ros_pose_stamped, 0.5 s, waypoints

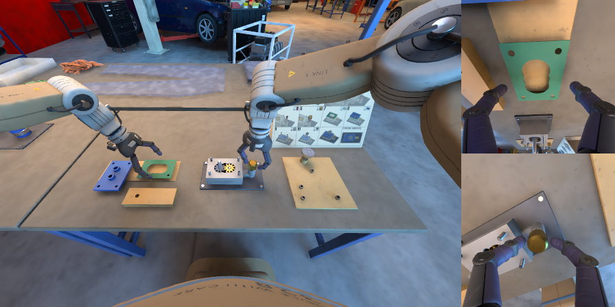R 450 -79 78, 0 0 -100, -50 -87 0, 37, tips 0 -27 146, 0 26 146. L 473 299 45, 0 -35 -94, 100 0 0, 98, tips 0 58 146, 0 -57 147. Base. Head 0 48. Camera 108 2 517, 67 0 -75, 0 -100 0
right_pose: {position: {x: 0.4499, y: -0.0786, z: 0.0783}, orientation: {x: 0.967, y: -0.256, z: 0.001, w: 0.001}}
right_gripper: {position: 0.0371}
right_thumb: {thumb_x: 0.0000, thumb_y: -0.0272, thumb_z: 0.1457}
right_index: {index_x: 0.0000, index_y: 0.0265, index_z: 0.1464}
left_pose: {position: {x: 0.4734, y: 0.2986, z: 0.0446}, orientation: {x: 0.697, y: 0.694, z: -0.127, w: 0.126}}
left_gripper: {position: 0.0983}
left_thumb: {thumb_x: 0.0000, thumb_y: 0.0580, thumb_z: 0.1463}
left_index: {index_x: 0.0000, index_y: -0.0569, index_z: 0.1468}
base: {forward: 0.0000, left: 0.0000, turn_left: 0.000}
head: {pan: 0.002, tilt: 0.839}

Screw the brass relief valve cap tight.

right_pose: {position: {x: 0.4492, y: -0.0779, z: 0.0789}, orientation: {x: 0.966, y: -0.258, z: 0.001, w: 0.001}}
right_gripper: {position: 0.0269}
right_thumb: {thumb_x: 0.0000, thumb_y: -0.0248, thumb_z: 0.1457}
right_index: {index_x: 0.0000, index_y: 0.0191, index_z: 0.1463}
left_pose: {position: {x: 0.4728, y: 0.2986, z: 0.0443}, orientation: {x: 0.698, y: 0.694, z: -0.127, w: 0.124}}
left_gripper: {position: 0.0987}
left_thumb: {thumb_x: 0.0000, thumb_y: 0.0582, thumb_z: 0.1463}
left_index: {index_x: 0.0000, index_y: -0.0572, index_z: 0.1468}
base: {forward: 0.0004, left: 0.0006, turn_left: 0.000}
